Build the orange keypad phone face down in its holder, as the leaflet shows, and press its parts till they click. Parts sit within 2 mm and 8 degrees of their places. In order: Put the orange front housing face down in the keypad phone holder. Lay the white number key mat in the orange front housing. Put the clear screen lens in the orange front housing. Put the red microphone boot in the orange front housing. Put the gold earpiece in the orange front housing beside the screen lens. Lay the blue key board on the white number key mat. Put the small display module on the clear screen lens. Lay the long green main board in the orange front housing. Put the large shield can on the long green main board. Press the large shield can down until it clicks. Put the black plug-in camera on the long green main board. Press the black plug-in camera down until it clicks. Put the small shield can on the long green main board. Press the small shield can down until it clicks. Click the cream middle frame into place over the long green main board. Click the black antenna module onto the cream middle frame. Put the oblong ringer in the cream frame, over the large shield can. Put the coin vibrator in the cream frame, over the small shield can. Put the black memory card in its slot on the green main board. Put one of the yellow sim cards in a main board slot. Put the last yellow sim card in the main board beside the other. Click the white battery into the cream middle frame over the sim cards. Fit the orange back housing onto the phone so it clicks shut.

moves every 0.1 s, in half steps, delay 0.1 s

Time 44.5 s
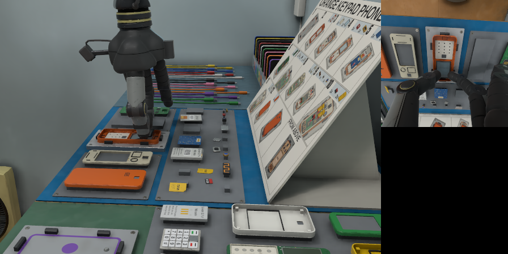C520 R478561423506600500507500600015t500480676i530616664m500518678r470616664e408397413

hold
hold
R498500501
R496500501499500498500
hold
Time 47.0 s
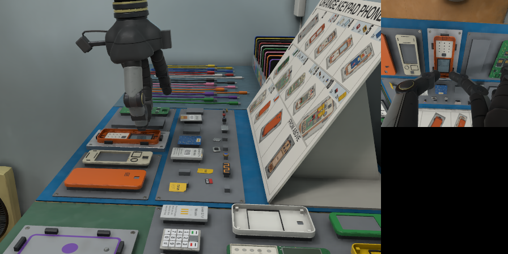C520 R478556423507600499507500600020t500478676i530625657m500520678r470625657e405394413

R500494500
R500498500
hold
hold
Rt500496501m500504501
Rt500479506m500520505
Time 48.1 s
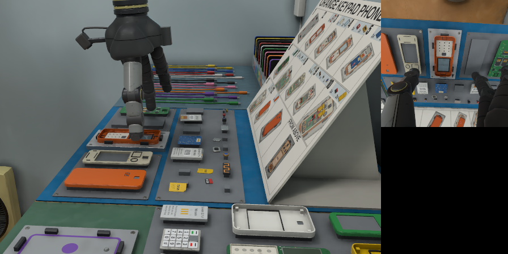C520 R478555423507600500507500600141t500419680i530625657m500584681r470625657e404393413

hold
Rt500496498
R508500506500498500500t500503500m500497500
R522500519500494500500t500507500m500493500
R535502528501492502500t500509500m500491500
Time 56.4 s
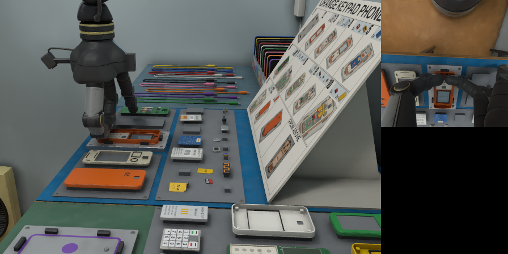C520 R459566423499600502506498600002t500486658i530620661m500511660r470620661e405394412

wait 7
R501500502
R499498504
hold
R500500500
hold
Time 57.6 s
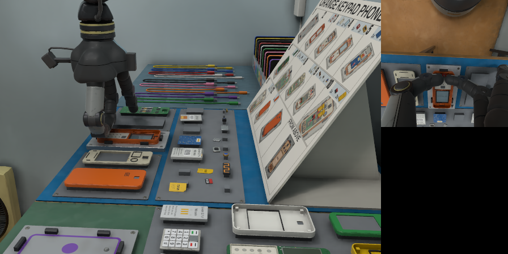C520 R459566424499600502506498600002t500486658i530620661m500511660r470620661e405394412

R499504498
hold
hold
hold
R500498500
R500496500
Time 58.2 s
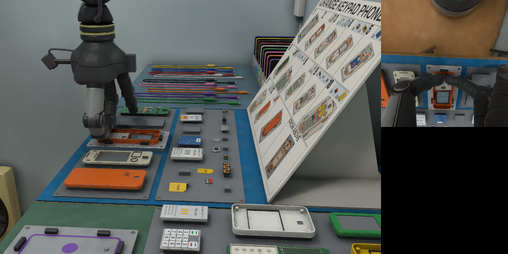C520 R459566424499600502506498600002t500486658i530620661m500511660r470620661e405395412

R500498500
R500502500
hold
hold
hold
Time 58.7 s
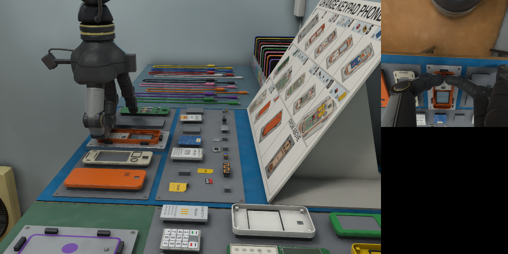C520 R459566424499600502506498600002t500486658i530620661m500511660r470620661e405395412

Rm500499499
Rm500499500
Rt500499500m500501500
hold
Rt500498500m500502500
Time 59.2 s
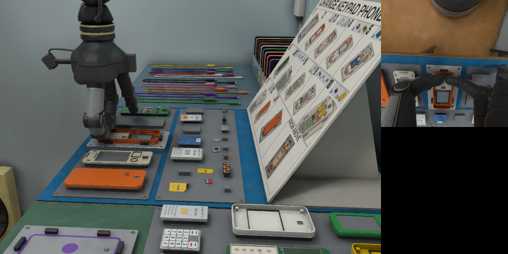C520 R459566424499600502506498600002t500486658i530620661m500511660r470620661e405395412

Rt500497500i500502498m500504500r500502498
Ri500503497r500503497
Ri500504496r500504496
hold
R500496500
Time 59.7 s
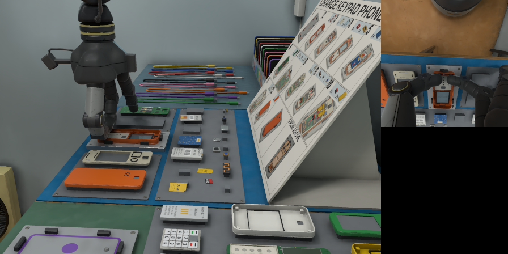C520 R459566424499600502506498600009t500483658i530623658m500515660r470623658e405395412

R500492500
R500488500
R500484500i500501500r500501500
R500482500
R498480501
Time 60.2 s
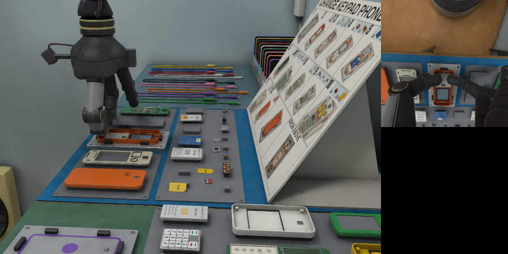C520 R459563424499600502506498600009t500483658i530625657m500515660r470625657e404393412

R498484501
R500488500
hold
hold
hold
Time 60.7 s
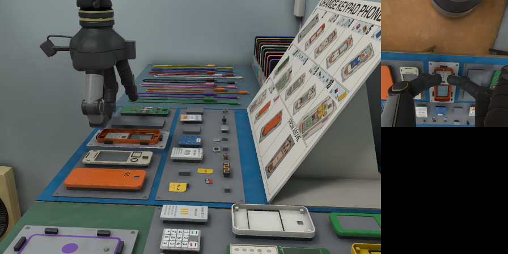C520 R459561424499600502506498600009t500483658i530625657m500515660r470625657e402391412

R515500510t500497500m500503500
R534500524500498500500e513514503
R560502544500496500500e526526512
R579502555502496499500e537532523
R590502562502496499500e542536532
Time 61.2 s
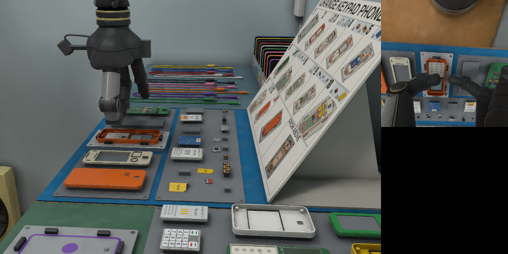C520 R467561430499600502505498600015t500480658i530625657m500518660r470625657e405394413

R592502564499496498500e543538534
R590502564499496498500e543542536
R590500564499496498500
R590502562499496498500
R588502563501496498500
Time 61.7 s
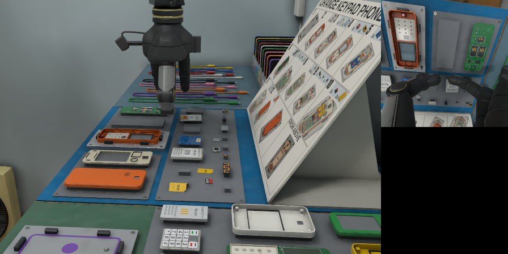C520 R493561448499600502501498600015t500480658i530625657m500518660r470625657e418407424

R590502562501496498500
R590502562499494498500
R590502562
R585502562501496498500
R565502547
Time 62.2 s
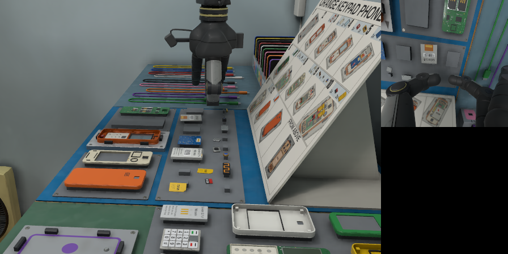C520 R516562464499600503497497600015t500480658i530625657m500518660r470625657e428422435

R541502528499498498500
R523500515499498498500
R513500509
R505500505
hold
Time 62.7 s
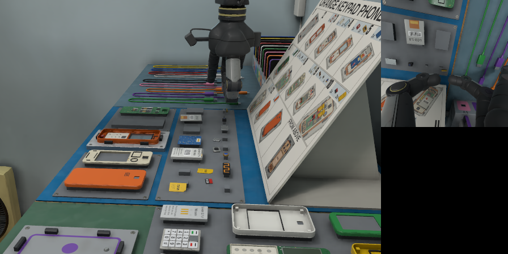C520 R522562469500600503495497600015t500480658i530625657m500518660r470625657e431428439

R500498500
hold
R502500499
hold
hold
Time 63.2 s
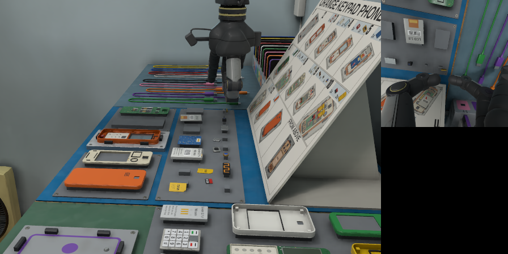C520 R523562469500600503495497600015t500480658i530625657m500518660r470625657e431427439

hold
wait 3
R498510501
R498520499
R499526498
R499524498
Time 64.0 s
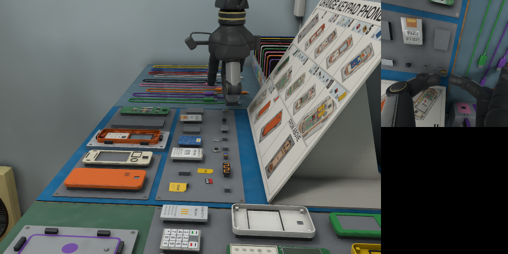C520 R522566469500600503495497600015t500480658i530625657m500518660r470625657e432430439

R500518500
R500512500
hold
R500504500
hold
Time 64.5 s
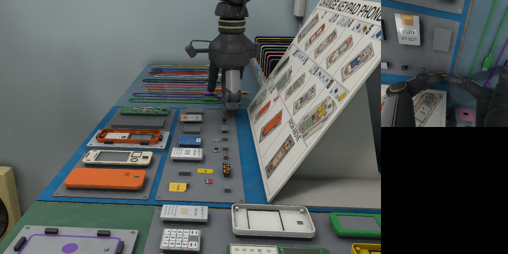C520 R522569469500600503495497600015t500480658i530625657m500518660r470625657e432432439

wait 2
Rt500503500m500498500
Rt500505500m500495500
Rt500502499i500499501m500499499r500499501
Rt500501500i500500499m500499500r500500499
Ri500499500m500499499r500499500
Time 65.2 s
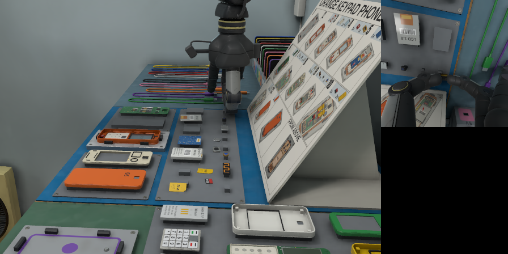C520 R522569469500600503495497600009t500483658i530624657m500515660r470624657e432432439

Ri500499501r500499501
Rt500501500i500501499m500499500r500501499
Rt500501499i500501500r500501500
Ri500498501r500498501
Ri500501500r500501500
Ri500499501m500499500r500499501
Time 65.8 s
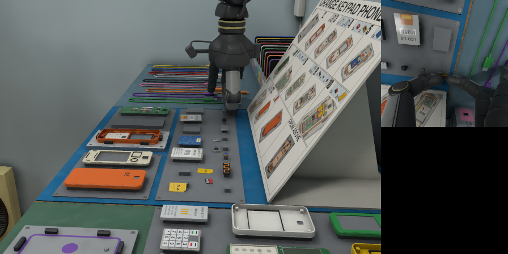C520 R522569469500600503495497600008t500483658i530623658m500515660r470623658e432432439

Ri500499501r500499501
Ri500497503r500497503
hold
Rr500498502
Rr500499501
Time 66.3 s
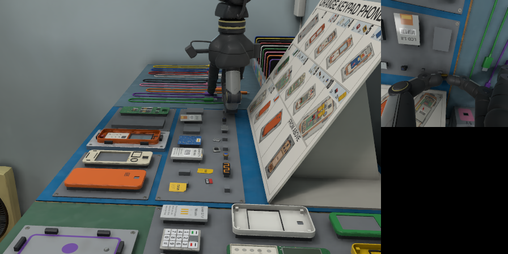C520 R522569469500600503495497600008t500483658i530621660m500515660r470621660e432432439

hold
Ri500500499r500501499
R500496500
R500492500i500499501
R498484499500502500500r500501499
R493480498
R473484493500508500500i500499501m500499499
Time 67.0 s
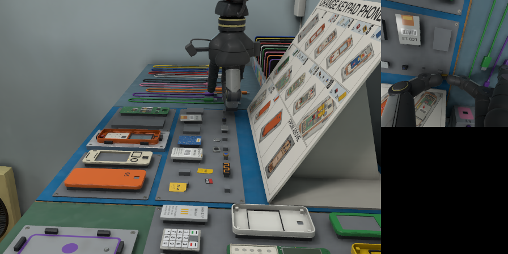C520 R522567468500600503496497600008t500483658i530621661m500515660r470619662e432429439

R453492488498512501500i500501499
R442498487498514501500
R447500490498512501500
R465508493500508500500t500501500i500499500
R482512497
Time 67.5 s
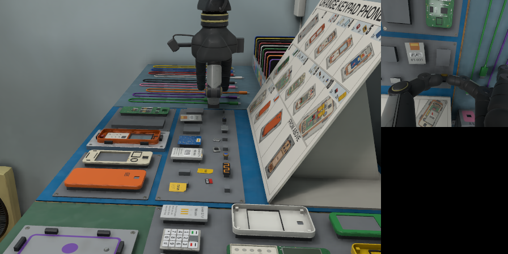C520 R511565466501600501506499600008t500483658i530621660m500514660r470619662e428419438

R495510497i500499501
R498506501
R498502501m500499500
hold
R496500499
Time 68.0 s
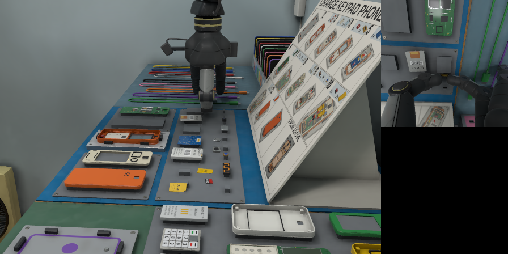C520 R509567465500600502507498600008t500483658i530620661m500514660r470619662e428420437

hold
R496500501498500501500
R496500501
hold
R496498499
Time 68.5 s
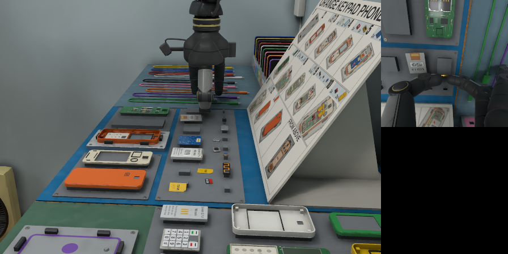C520 R508568466500600501507499600008t500483658i530620661m500515660r470619662e428419438

R496500501
R496500501
R496502501498500501500
hold
R496500501
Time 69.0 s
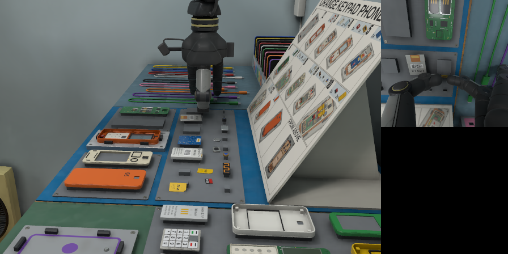C520 R508568466500600500507500600008t500483658i530620661m500514660r470619662e427419439

R496500499
hold
hold
hold
hold
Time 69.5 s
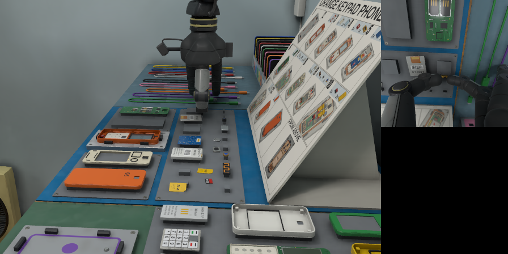C520 R507568466500600500507500600008t500483658i530620661m500514660r470619662e427418439

hold
R498500501
hold
R498500501
hold
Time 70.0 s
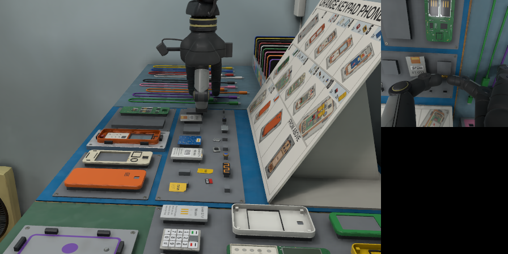C520 R507568466500600500507500600008t500483658i530620661m500514660r470619662e427418439

hold
hold
hold
Rr500502499
Rt500500501m500499500r500501500
Rt500499500m500501500
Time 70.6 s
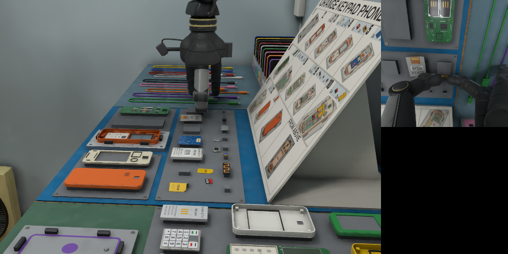C520 R507568466500600500507500600008t500483658i530620661m500514660r470619662e427418439

hold
Rt500497500i500501499m500503500r500501499
Rt500497500i500503497m500503500r500504496
Ri500504497r500506495
Ri500504497r500505496
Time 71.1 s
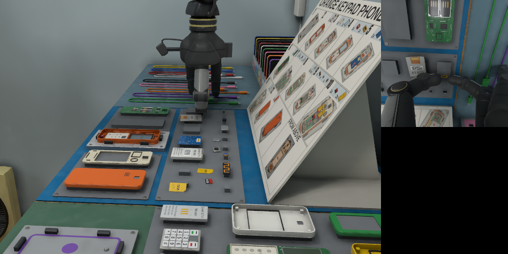C520 R507568466500600500507500600013t500481658i530621660m500517660r470618663e427418439

Rr500505496
Ri500501499r500504497
hold
hold
R498500501500502500500i500502498
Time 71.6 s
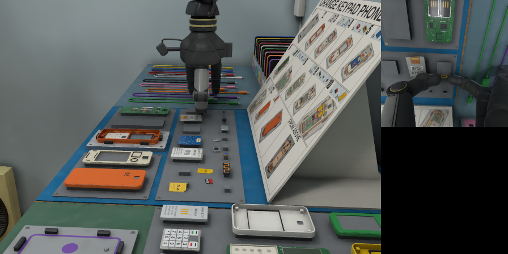C520 R507568466500600500507500600014t500480658i530623659m500518660r470624658e427418439

R496500501
Ri500503497
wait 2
Rt500504500i500502498m500496500
Rt500501499m500499499r500499501
Ri500501499m500499499r500498502
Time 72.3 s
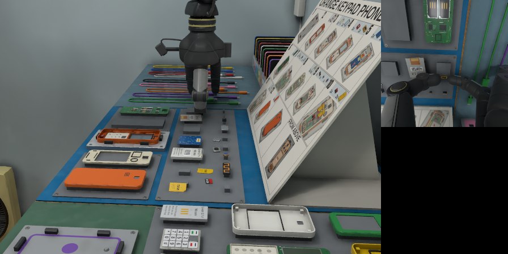C520 R506568466500600500507500600012t500482658i530622660m500516660r470624657e427418439

Rt500502500i500503497m500497500r500501500
Rt500499500i500503497m500499500r500500499
Rt500499500i500502498r500499501
Rt500502500i500504496m500498500r500500499
Rt500501500i500504497m500499500r500502498
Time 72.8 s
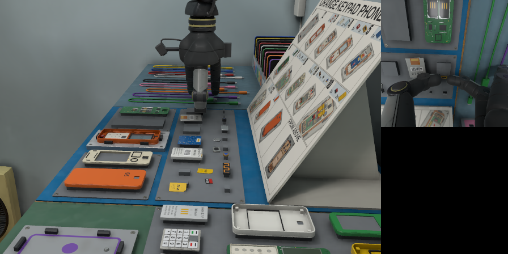C520 R506568466500600500507500600010t500482658i530620661m500514660r470621660e427418439

Ri500503497r500502498
Ri500504496r500504496
Ri500501499m500499500r500503497
Ri500499501r500503498
hold
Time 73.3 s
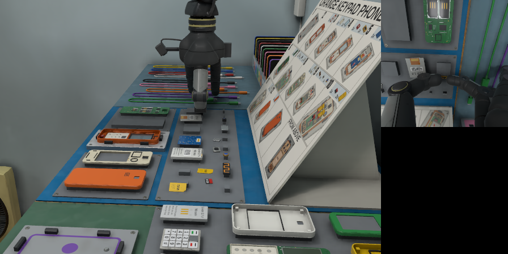C520 R506568466500600500507500600008t500482658i530623658m500514660r470620661e427418439

Rt500501500i500497502r500502498
hold
R500498500i500499501r500498501
R500496500r500498502
R500488500i500499501
R499480498m500498499
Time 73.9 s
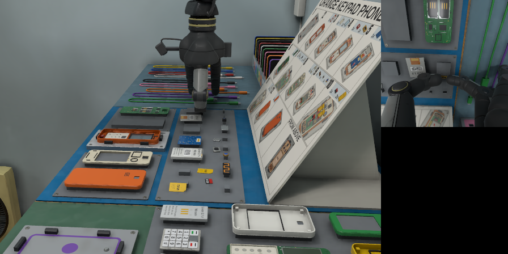C520 R506567466500600500507500600008t500483658i530621660m500514660r470621660e427417439

R492476486r500501499
R482478464r500501499
R470482442
R461492428
R457498420
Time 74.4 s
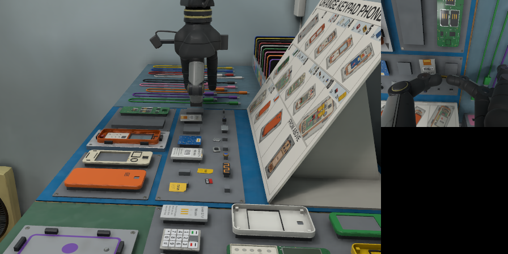C520 R503563459500600500507500600008t500483658i530619661m500514660r470619662e424412435

R456500417
R456500417e471482441
R457498419500498500500
R457500419
R457500419
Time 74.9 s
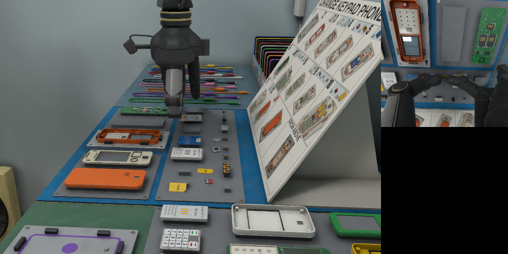C520 R491562437500600500506500600008t500483658i530619661m500514660r470619662e415405418

R461504428
R472508443
R483514467
R492516486
R497514497
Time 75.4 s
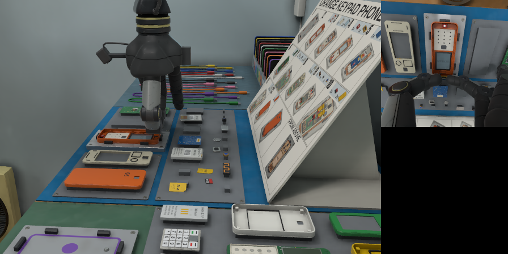C520 R484564422501600500506500600008t500483658i530619661m500514660r470619662e411404411

R500508500
hold
hold
hold
hold
R500500500
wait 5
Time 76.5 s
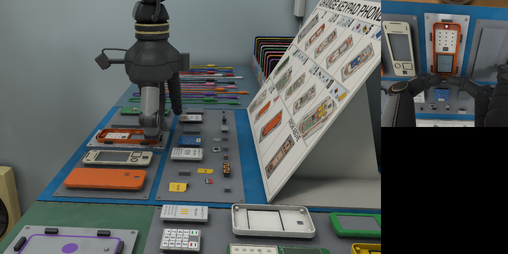C520 R483566422500600500506500600008t500483658i530619661m500514660r470619662e412405411

R501500502
R501500504500498500500
R501500502
R499500498
hold
R499502498
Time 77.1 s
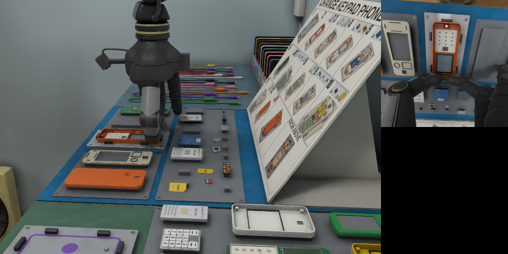C520 R483566422500600500506500600008t500483658i530619661m500514660r470619662e412405411

hold
hold
hold
Rm500499500r500501499
Rt500499500m500499500r500501500
Rm500501500
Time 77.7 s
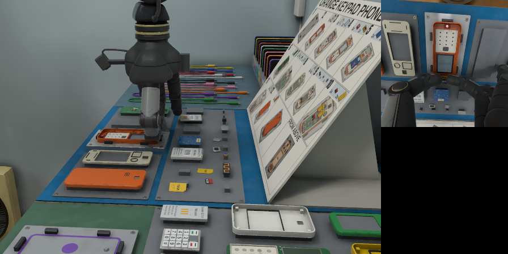C520 R483566422500600500506500600008t500483658i530619661m500514660r470618663e412406411

Rr500501499
Rt500498500m500502500
Rm500503500r500499501
Rt500496500m500503500r500499501
Rt500496500
Rr500501500
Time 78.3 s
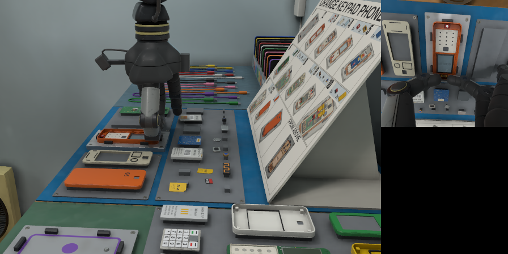C520 R483566422500600500506500600012t500481658i530619661m500516660r470619662e412406411

hold
R500498500
R500496500t500500501
R500490500t500501500i500501499m500501500r500502498
R500482500t500502500i500503497r500505496
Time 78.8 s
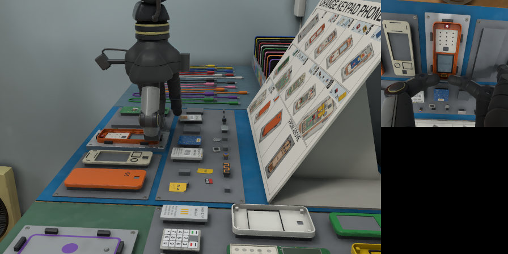C520 R483566422500600500506500600016t500478658i530619661m500517660r470618663e412405411

R500478500i500504497
R500478500i500504497
R501478502r500505496
R501476502
R498480501i500501499
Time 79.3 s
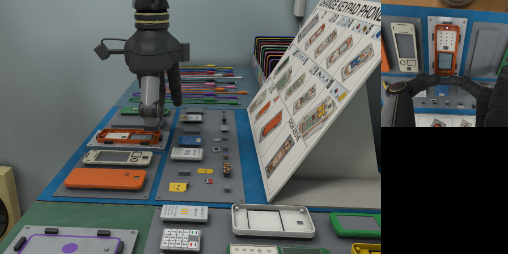C520 R484561422500600500506500600015t500479658i530624658m500518660r470622660e410402411

R498486501
R500492500r500501499
hold
hold
hold
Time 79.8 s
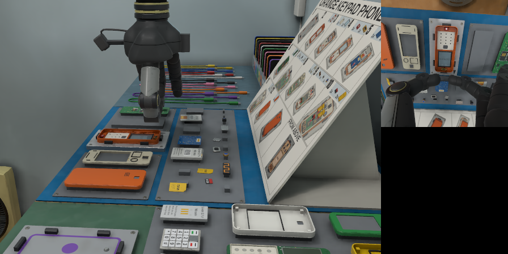C520 R484557422500600500506500600015t500479658i530623658m500518660r470625657e408400411

Rt500498503m500503503
Rt500483514m500518513
Rt500459521m500544520
Rt500442516m500559515
Rt500444505m500552504
Rt500465498m500532497
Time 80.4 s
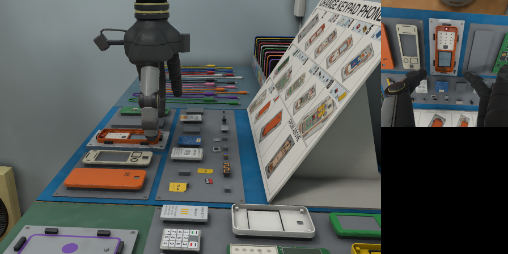C520 R484557422500600500506500600111t500435680i530623658m500569681r470625657e409400411

Rt500481496
hold
hold
R506500500501500502500t500502499m500496500
R514500498499500504500t500507500m500492500
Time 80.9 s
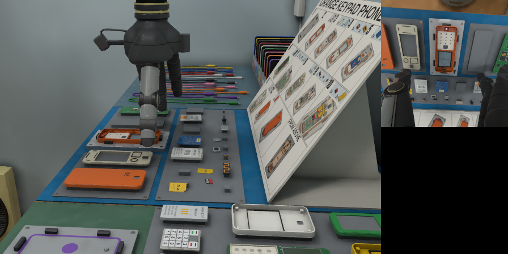C520 R484557422500600500506500600152t500408676i530623658m500590678r470625657e409400411

R518500497500500506500t500509499m500490500
R518500499500500506500t500510500m500490500
R518498499502500506500t500510500m500490500
R518500499502500506500t500508500m500490500
R518500497t500507500m500490500
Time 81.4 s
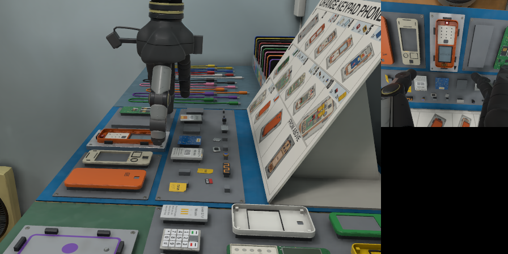C520 R488557422494600501506500600126t500423677i530623658m500573678r470625657e412405410

R518500499499500504500t500506499m500489500
R516498500500500506500t500506499m500489500
R518500499500502506500t500507500m500489500
R518500497502502506500t500508500m500489500
R518500497501500504500t500509500m500489500
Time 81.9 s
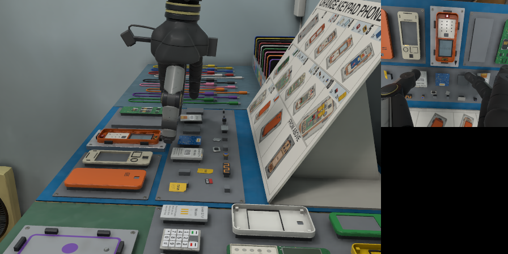C520 R493557421489599501506500600101t500432676i530623658m500556678r470625657e415410411

R516500498499500504500t500509500m500488500
R516500498500500506500t500509500m500488500
R518498499500500506500t500509500m500488500
R518500499500500506500t500509500m500488500
R518500499t500509500m500488500
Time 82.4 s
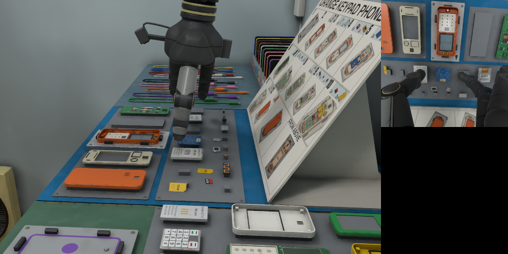C520 R497557421485599501506500600074t500443676i530623658m500540678r470625657e417414412

R518500497501500504500t500509500m500489500
R517500495502500506500t500510500m500489500
R516502498500500506500t500511500m500494500
R515500500499500504500t500512500m500495500
R511498501t500512500
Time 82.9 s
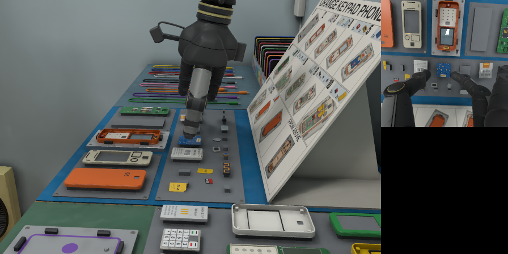C520 R502557420480598501506500600043t500459676i530623658m500525678r470625657e421421413

R506500498501500502500t500513500
R504500499t500512500
Rt500508498i500499500m500488496r500497502
Rt500502500i500501499m500500499r500499500
R500500500t500502500i500502498m500503501r500501499
